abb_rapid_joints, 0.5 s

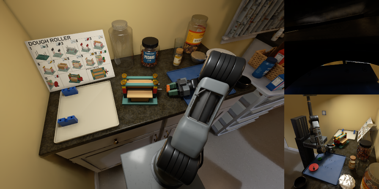R joints 49 40 105 55 91 30, 416 -171 48, 30 90 -31, -95 32 -1, 41. Torso joints 520. Base. Camera 12 142 602, 59 -20 -78, -32 -95 0
MoveAbsJ [48.6,40.1,104.5,55.3,91.2,29.8], vmax, fine, tool0;
g_MoveTo 40.7;
Set_torso [519.6];
Set_base [0.0,0.0,0.0];

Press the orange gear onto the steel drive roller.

MoveAbsJ [47.2,40.6,106.5,57.7,91.9,28.1], vmax, fine, tool0;
g_MoveTo 30.8;
Set_base [0.1,0.0,0.0];
